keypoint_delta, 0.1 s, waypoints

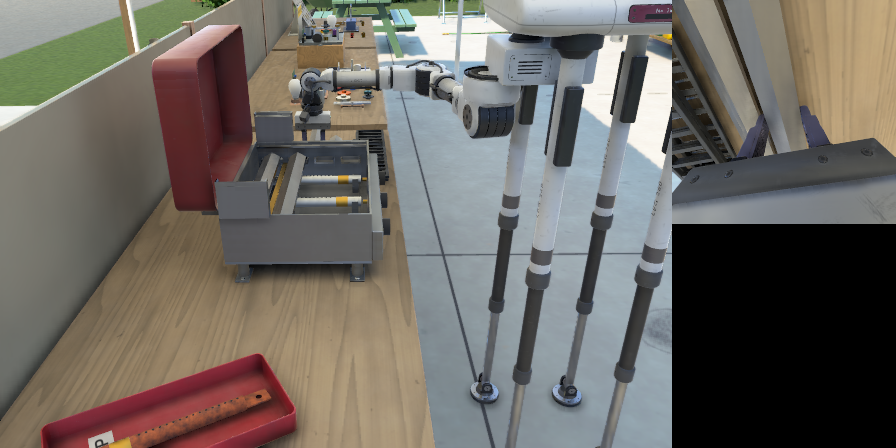R -89 628 1771, -1 100 0, -100 -1 3, 44. Base. Camera 674, -1 45 89, 100 3 0

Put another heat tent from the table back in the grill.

R502464500490500499510501498 B500500500
